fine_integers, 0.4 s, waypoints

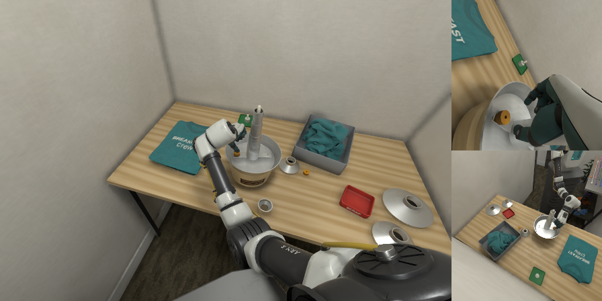R 580 -301 191, -3 -39 -92, 91 -39 14, 24, tips 15 20 125, 15 73 125, 6 43 74, -10 40 66, -21 39 59. Base. Head -23 46. Camera 67 -34 750, 64 -27 -72, -39 -92 0
58001,-30075,19092,23551,15158,-3417,2369,1477,1956,12468,1509,7339,12524,584,4310,7386,-1003,4040,6583,-2147,3871,5945,0,0,0,-3987,7987

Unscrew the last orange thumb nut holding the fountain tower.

58005,-30027,14390,23560,15163,-3436,1627,1529,2512,12418,1559,6889,12474,575,4332,7420,-1009,4056,6586,-2119,3868,5949,-1,-8,2,-3972,7990
